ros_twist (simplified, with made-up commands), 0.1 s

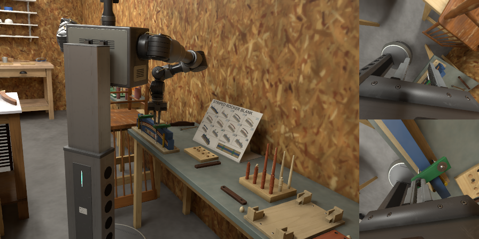R 354 -119 155, 0 0 -100, 48 -88 0, 12. L 447 316 307, 0 0 -100, 95 -32 0, 48. Base. Camera -1223 -903 667, 89 36 -27, 39 -92 5

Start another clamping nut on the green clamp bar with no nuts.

right_twist: {linear: {x: -0.003, y: -0.003, z: 0.000}, angular: {x: 0.02, y: -0.01, z: -2.16}}
right_gripper: {position: 0.000}
left_twist: {linear: {x: 0.000, y: 0.000, z: 0.000}, angular: {x: 0.00, y: 0.00, z: 0.00}}
left_gripper: {position: 0.048}
cmd_vel: {linear: {x: 0.000, y: 0.000}, angular: {z: 0.00}}
